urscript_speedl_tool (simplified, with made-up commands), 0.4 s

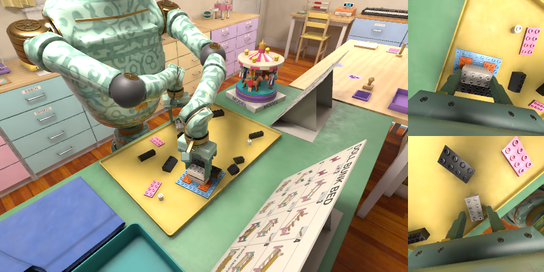R -124 551 819, -1 100 1, -97 0 -23, 47. L -28 528 493, -1 100 0, -86 -1 51, 63. Base. Camera 598, -1 62 78, 100 1 0

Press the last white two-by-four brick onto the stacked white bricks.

right: speedl(in_tool([0.007, -0.007, 0.035, 0.00, 0.00, 0.00]), a=5)
right: rq_move(147)
left: speedl(in_tool([-0.013, 0.003, 0.011, 0.02, -0.01, 0.02]), a=5)
left: rq_move(133)
set_base([0.000, 0.000, 0.000])
